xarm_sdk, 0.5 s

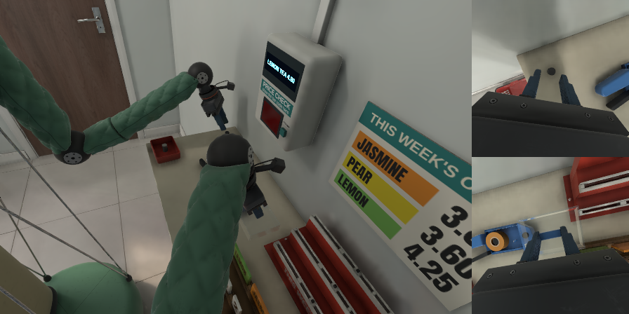R 693 -126 973, 38 5 -93, 15 -99 0, 39. L 721 311 923, 40 -18 -90, -41 -91 0, 38. Camera 512 -460 1470, 25 70 -67, 96 -27 8
right.set_servo_cartesian([693.3, -126.3, 972.7, 179.8, -22.3, 8.6])
right.set_gripper_position(301)
left.set_servo_cartesian([721.5, 311.0, 922.9, -180.0, -26.2, -24.5])
left.set_gripper_position(292)

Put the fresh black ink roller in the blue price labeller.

right.set_servo_cartesian([694.0, -126.3, 972.5, 179.8, -22.3, 8.6])
right.set_gripper_position(0)
left.set_servo_cartesian([731.4, 302.1, 890.7, -180.0, -26.2, -24.5])
left.set_gripper_position(245)
